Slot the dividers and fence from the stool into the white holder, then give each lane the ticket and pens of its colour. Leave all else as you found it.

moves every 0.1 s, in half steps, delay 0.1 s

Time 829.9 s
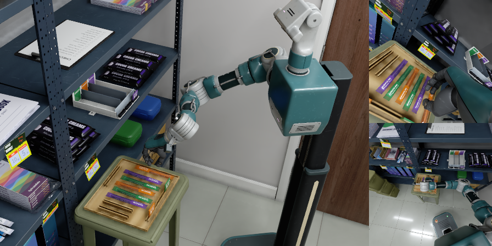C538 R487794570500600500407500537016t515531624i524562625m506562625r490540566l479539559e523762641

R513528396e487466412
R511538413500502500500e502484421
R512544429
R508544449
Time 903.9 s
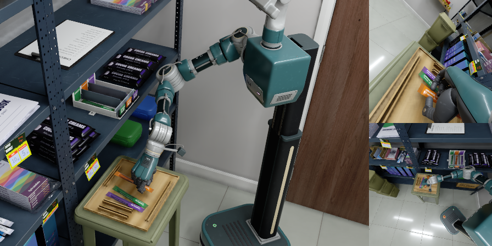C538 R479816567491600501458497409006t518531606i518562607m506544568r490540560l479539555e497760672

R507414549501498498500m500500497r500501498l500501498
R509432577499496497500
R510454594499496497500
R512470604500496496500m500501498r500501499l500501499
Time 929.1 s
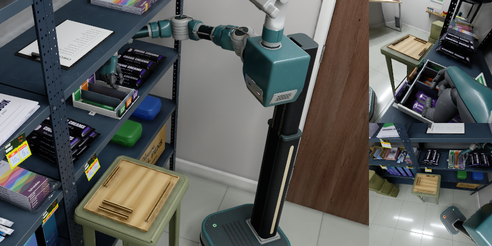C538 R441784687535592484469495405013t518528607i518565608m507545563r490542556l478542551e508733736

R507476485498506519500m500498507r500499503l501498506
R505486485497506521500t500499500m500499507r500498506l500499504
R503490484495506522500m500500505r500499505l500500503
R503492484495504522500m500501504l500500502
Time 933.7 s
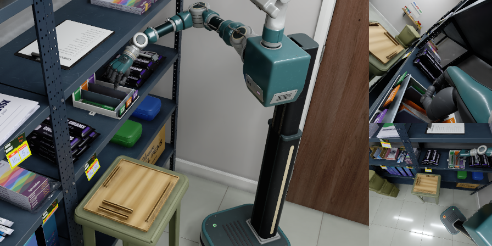C538 R439777673468591473467463413000t530545590i517548625m506544575r490540566l478538560e527726753

Rt502499503
Rt502498503
Rt502498503
Rt493501494
Rt490501489
hold
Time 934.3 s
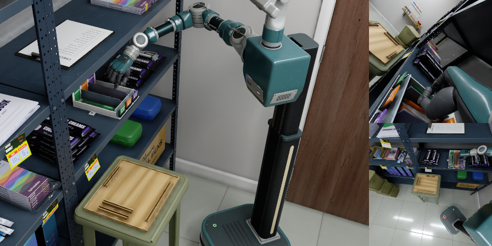C538 R439777673468591473467463413000t531543594i517548625m506544575r490540566l478538560e527726753

Rt495501492
Rt497500495
hold
Rt500500499
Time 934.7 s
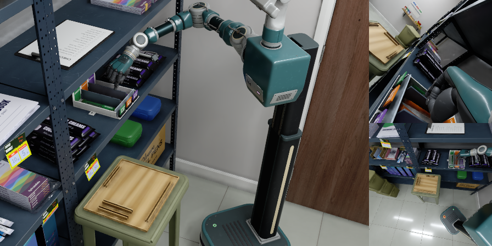C538 R439777673468591473467463413000t521544581i517548625m506544575r490540566l478538560e527726753

hold
hold
R502500496498506499500
R501502498497512497500
R499502497497516497500
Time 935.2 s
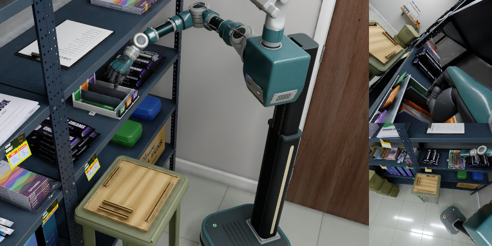C538 R439777673468591473463462415000t521544580i517548625m506544575r490540566l478538560e527726753

R499502497497520497500
R499502497495522496500
R499502497495524496500
R497504497495524496500
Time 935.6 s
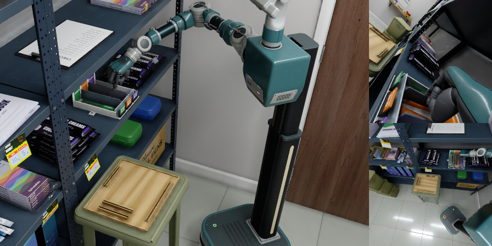C538 R438778674467591476451461422000t521544580i517548625m506544575r490540566l478538560e528725753

R498502495494522495500
R500502496494522495500
R500504496495522496500
R500504496495524496500
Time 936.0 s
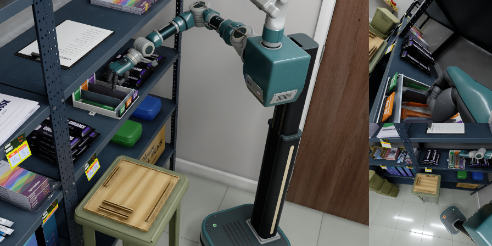C538 R437779674466591478436460434000t521544580i517548625m506544575r490540566l478538560e528725753

R500504496495524496500
R499504497495524496500
R497504497494522495500
R497504497494524495500
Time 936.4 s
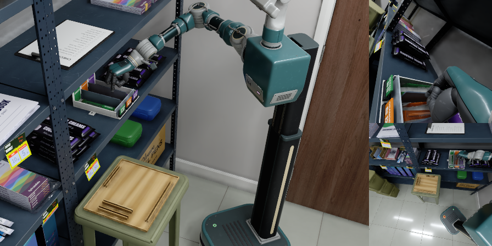C538 R436780673466592480425461447000t521544580i517548625m506544575r490540566l478538560e527727752

R498504499495524496500
R499502497495524496500
R497502497495522496500e490504493
R497502497495522496500
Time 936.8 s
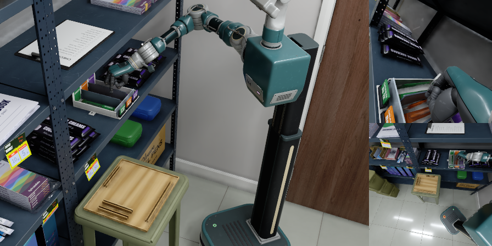C538 R435781673466592482417461460000t521544580i517548625m506544575r490540566l478538560e526728752

R496502498495524496500
R498506499495524496500
R498504499495522496500
R496502498495522496500
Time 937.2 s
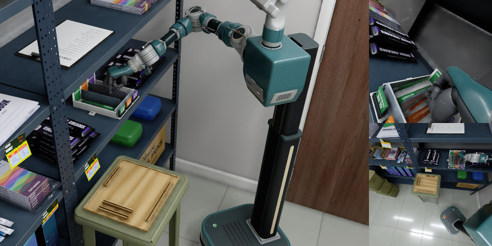C538 R434782673466593485410463476000t521544580i517548625m506544575r490540566l478538560e524730750

R497502497495522496500
R499504497497518497500
R501502498497514497500
hold
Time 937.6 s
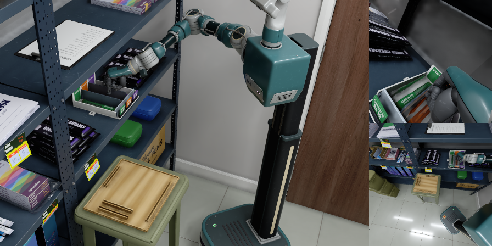C538 R433783673467593487407465490000t521544580i517548625m506544575r490540566l478538560e522732748

R503498499
hold
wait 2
R501512498
R498526499500502500500
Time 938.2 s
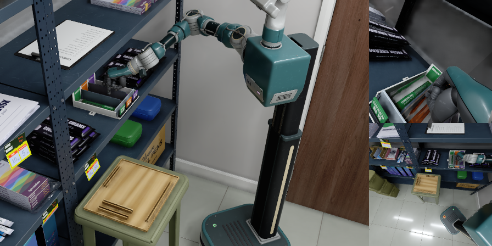C538 R432784673467593487406466492000t521544580i517548625m506544575r490540566l478538560e521733747

R498532499
R500528500
R502524501
R503516499
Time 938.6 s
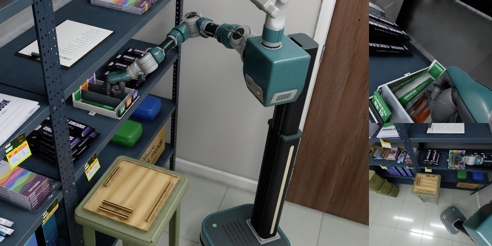C538 R432790673467594487406466493000t521544580i517548625m506544575r490540566l478538560e520736746

R503508499503502499500
R504504500503502497500
R504504500503500497500
R504504502504500495500
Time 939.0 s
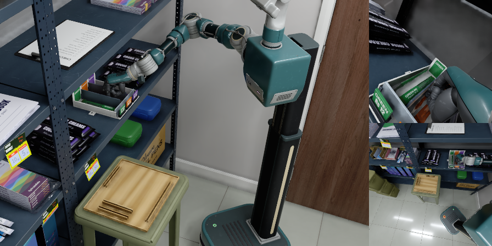C538 R432791673468594488406467494000t521544580i517549625m506544575r490540566l478538560e520736746

R504504502504502495500
R502504501504502495500
R503506499503500497500i500499500
R504506500504500495500
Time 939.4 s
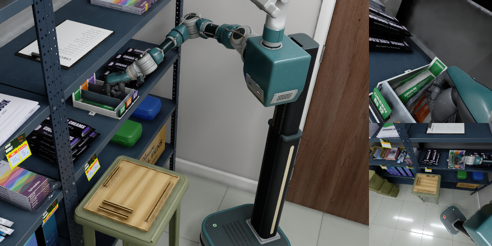C538 R432791674470595491405469493000t521544580i517548625m506544575r490540566l478538560e519736745

R504506502506500496500
R504506500504502495500
R504506500504502495500
hold
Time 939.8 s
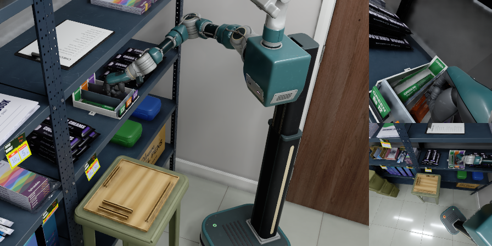C538 R432792675472596494404472493000t521544580i517547624m506544575r490540566l478538560e519736745

R502498501503500497500
R504496500503500497500
R504496500505500498500
R504498500503502497500
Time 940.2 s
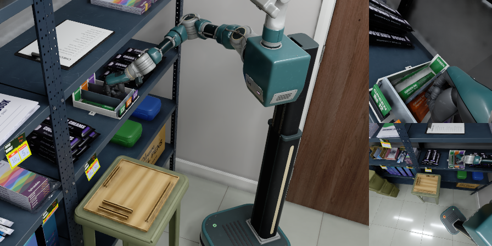C538 R432792675475597497404474492000t521544580i517547624m506544575r490540566l478538560e518736744

R504500502503502497500
R502500501503500497500
R502498501503500497500
R504498502503502497500
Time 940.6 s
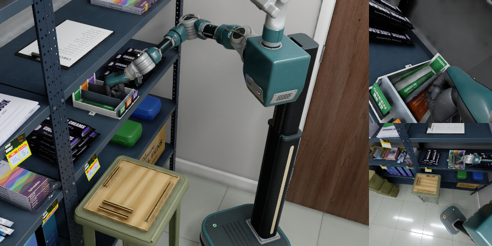C538 R432792675477597499403477493000t521544580i517547624m506544575r490540566l478538560e517737744

R504498500503502497500
R503498499503500497500
R503498499503500497500
R504500502504502495500
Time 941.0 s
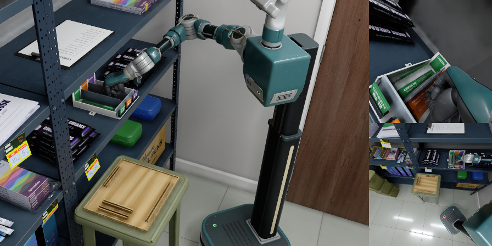C538 R432792676479598502402479493000t521544580i517547624m506544575r490540566l478538560e517737743

hold
R503498499503500497500e495494498
R504498502505500498500
R504496502505502498500
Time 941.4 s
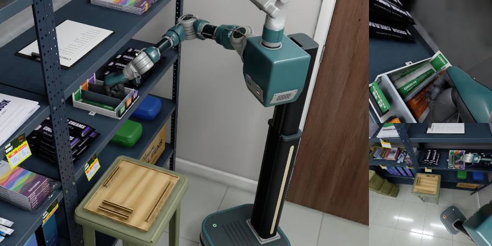C538 R433792676481598504402482493000t521544580i517547624m506544575r490540566l478538560e516736742

R503484499
R502466496
R502450496
R501444492
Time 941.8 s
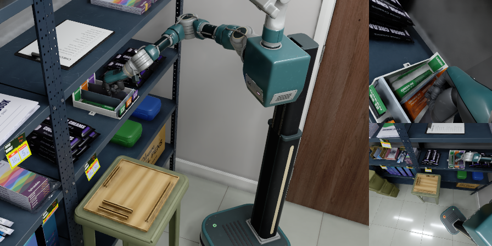C538 R433787676482598506402483493000t521544580i517547624m506544575r490540566l478538560e515735742

R495452478
R488468459497498501500
R482482443497498503500
R480496438496500505500
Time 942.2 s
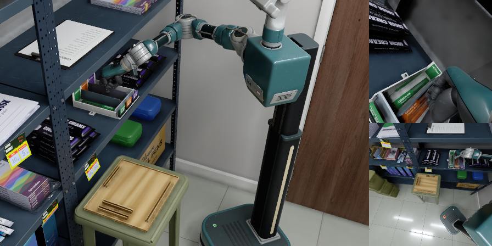C538 R430780669481598504402482493000t521544580i517547624m506544575r490540566l478538560e511736738

R482512443496500505500
R487524457
R494530473
R500526485499500502500e494508489
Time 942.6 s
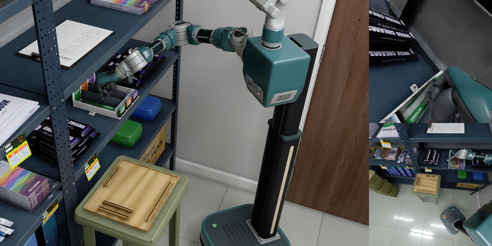C538 R426783660480598503402480493000t521544580i517547624m506544575r490540566l478538560e506739732

R501516494
hold
hold
hold
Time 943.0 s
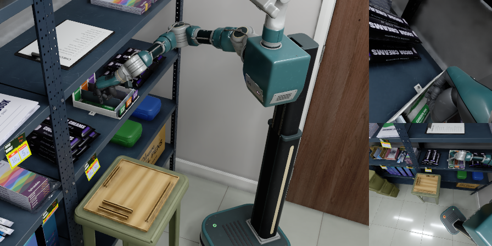C538 R426786659479598502402479493000t521544580i517547624m506544575r490540566l478538560e506740730

R505506498
R508514497
R509518495
R509516495
R506516496
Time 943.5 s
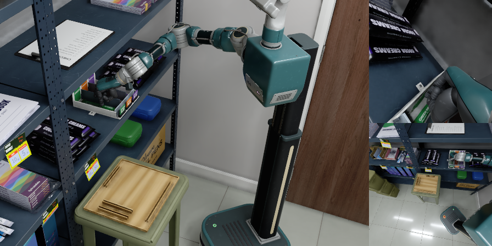C538 R427789659479598502402479493000t521544580i517547624m506544575r490540566l478538560e506742730

R504514500
R505510504
R507506508
R507508510i500502501
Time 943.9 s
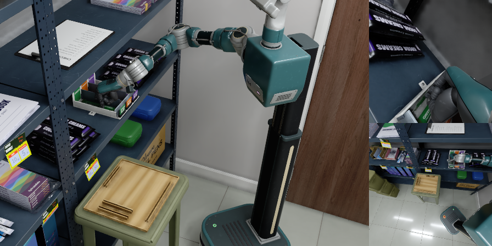C538 R427791659479598502402479493000t521544580i517547624m506544575r490540566l478538560e506742730

R506510511
R506504511i500501500
R509498509
R507484503
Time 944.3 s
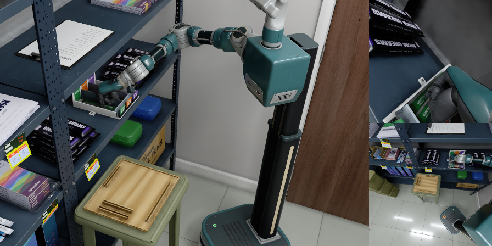C538 R428793661479598502402479493000t521544580i517548625m506544575r490540566l478538560e508742732

R504468500
R502450495
R509442491
R524446480500496500500
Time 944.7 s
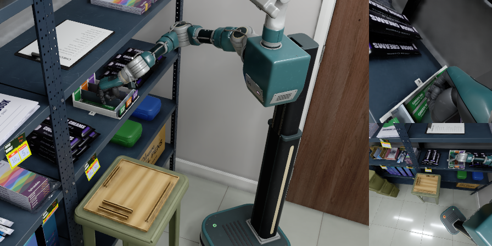C538 R429787661479598502402479493000t521544580i517548624m506544575r490540566l478538560e508740733

R543454469500494500500
R563470458500490500500e498486504
R577484451500488500500e499494502
R582494449500488500500e500502500
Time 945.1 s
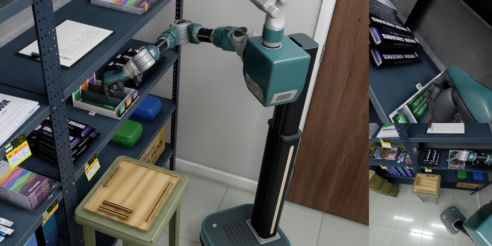C538 R436778656479598501403479489000t521544580i517548624m506544575r490540566l478538560e507738733

R582496449501488498500
R581496451501488498500
R579496450501488498500
R570496457500488500500
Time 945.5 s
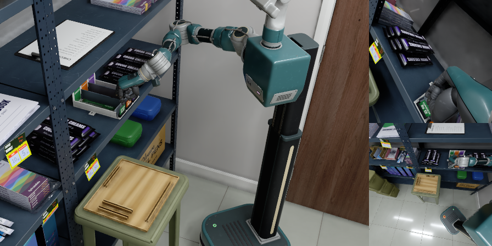C538 R455777644479598499404479480000t521544580i517548624m506544575r490540566l478538560e506740731

R558496463500490500500
R545498472500492500500
R533498480
R518498488
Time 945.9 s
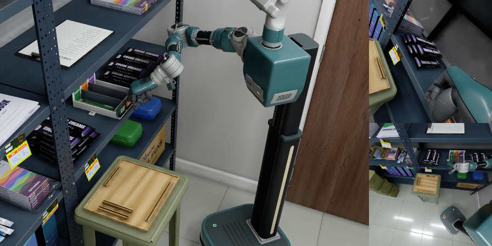C538 R465776638479598498406479474000t521544580i517548624m506544575r490540566l478538560e504741728

R509498495
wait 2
Ri500498500
Rt499500507i499507502m500500503r500499501
Rt498491529i499522504m499502519r500498513l501499505
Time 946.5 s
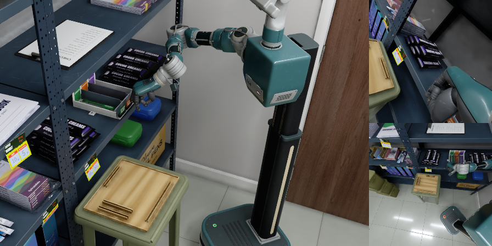C538 R467776637479598498406479473000t521544581i517548624m506544575r490540566l478538560e504742727

Rt495467542i501543503m498523541r498510539l500501526
Rt495450533i503543500m498555544r497547552l497525546
Rt497457513i502527497m499551527r496564538l493560536
Rt499477500i503515496m500532507r500546515l494561513
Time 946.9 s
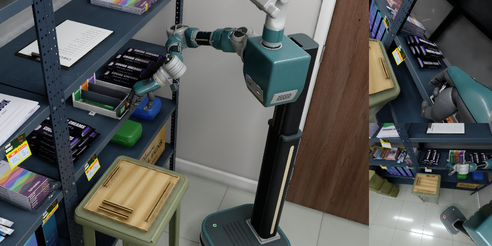C538 R467776637479598498406479473067t516505626i518593628m504581624r487567618l475551601e504742727

Rt500489498i502511497m500515500r501520500l499535497
Ri502510497m500510499r501510498l501512496
Rm500506500r500508498l500505498
R503500497500498500500l500504498
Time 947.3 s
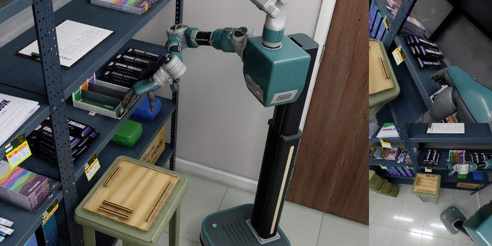C538 R467776637479598498406479473096t515489623i521604625m504605625r488604622l473601604e504742727

R510512492499496502500
R519526487498494504500
R529542480500492504500
R536552474501488507500e504522495
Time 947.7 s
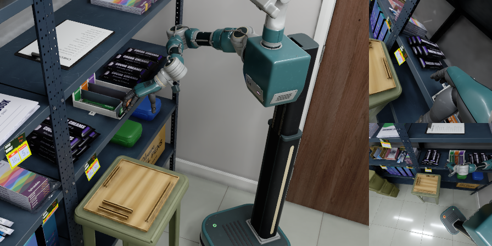C538 R469780635478597497407478471096t516488623i521603625m504606626r487607621l472604602e505745727

R542560471499486508500
R544564469499486508500
R541562472499486508500
R536552474499488508500
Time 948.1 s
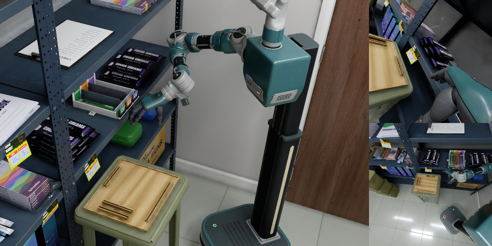C538 R477792629473596494412473462096t516488623i521603625m504606626r487607621l472604602e506752724

R528540482499492506500
R522528486500494504500
R512514492
R506504496500498500500
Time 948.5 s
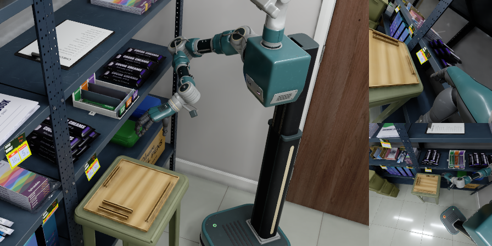C538 R481800626469595492415469457096t516488623i521603625m504606626r487607621l472604602e508756723

hold
hold
hold
hold
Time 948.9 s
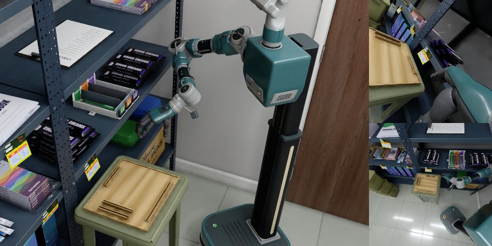C538 R482800625470595492415469457096t516488623i521603625m504606626r487607621l472604602e508757723

hold
hold
hold
hold
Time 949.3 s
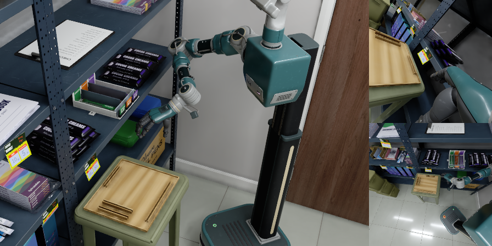C538 R482800625470595492415469457096t516488623i521603625m504606626r487607621l472604602e508757723

hold
hold
hold
hold
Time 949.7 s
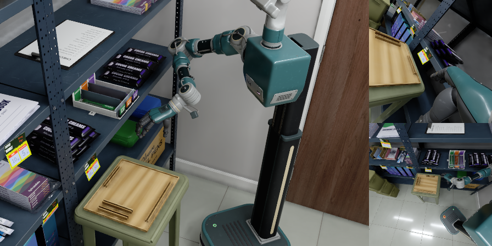C538 R482800625470595492415469457096t516488623i521603625m504606626r487607621l472604602e508757723

done
